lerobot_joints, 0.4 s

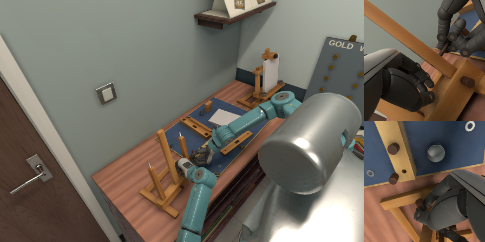R joints 87 46 -107 106 60 -33 -138, 547 -118 884, 75 60 -28, -34 -1 -94, 0, tips 15 42 123, 17 51 124, 6 44 67. L joints 41 5 -61 97 -18 -75 50, 532 -36 867, 39 3 -92, -90 23 -37, 4, tips 15 -39 122, 23 -58 125, 6 -58 125. Torso joints 298. Base. Camera 67 376 1696, 56 -53 -64, -72 -69 -6
{"right_j1.pos": 87.0, "right_j2.pos": 46.4, "right_j3.pos": -106.7, "right_j4.pos": 106.1, "right_j5.pos": 60.4, "right_j6.pos": -32.7, "right_j7.pos": -138.5, "right_grip.pos": 0, "right_thumb_x.pos": 15.4, "right_thumb_y.pos": 41.8, "right_thumb_z.pos": 122.9, "right_index_x.pos": 17.3, "right_index_y.pos": 50.8, "right_index_z.pos": 123.9, "right_middle_x.pos": 6.5, "right_middle_y.pos": 44.1, "right_middle_z.pos": 66.8, "left_j1.pos": 40.8, "left_j2.pos": 4.7, "left_j3.pos": -61.3, "left_j4.pos": 96.6, "left_j5.pos": -17.5, "left_j6.pos": -74.8, "left_j7.pos": 50.4, "left_grip.pos": 4, "left_thumb_x.pos": 14.8, "left_thumb_y.pos": -39.4, "left_thumb_z.pos": 122.3, "left_index_x.pos": 23.4, "left_index_y.pos": -58.2, "left_index_z.pos": 125.2, "left_middle_x.pos": 6.4, "left_middle_y.pos": -58.2, "left_middle_z.pos": 124.9, "t1.pos": 297.8, "forward.pos": 0.0, "left.pos": 0.0, "turn_left.pos": 0.0}

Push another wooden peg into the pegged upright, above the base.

{"right_j1.pos": 87.0, "right_j2.pos": 46.4, "right_j3.pos": -106.7, "right_j4.pos": 106.1, "right_j5.pos": 60.5, "right_j6.pos": -32.7, "right_j7.pos": -138.5, "right_grip.pos": 0, "right_thumb_x.pos": 16.9, "right_thumb_y.pos": 51.4, "right_thumb_z.pos": 119.2, "right_index_x.pos": 18.8, "right_index_y.pos": 41.6, "right_index_z.pos": 120.1, "right_middle_x.pos": 6.5, "right_middle_y.pos": 45.1, "right_middle_z.pos": 63.0, "left_j1.pos": 40.1, "left_j2.pos": 4.9, "left_j3.pos": -61.8, "left_j4.pos": 95.6, "left_j5.pos": -17.4, "left_j6.pos": -74.4, "left_j7.pos": 50.8, "left_grip.pos": 34, "left_thumb_x.pos": 17.6, "left_thumb_y.pos": -9.6, "left_thumb_z.pos": 126.6, "left_index_x.pos": 23.4, "left_index_y.pos": -58.4, "left_index_z.pos": 125.3, "left_middle_x.pos": 6.4, "left_middle_y.pos": -58.3, "left_middle_z.pos": 125.0, "t1.pos": 297.2, "forward.pos": -0.1, "left.pos": 0.0, "turn_left.pos": 0.0}
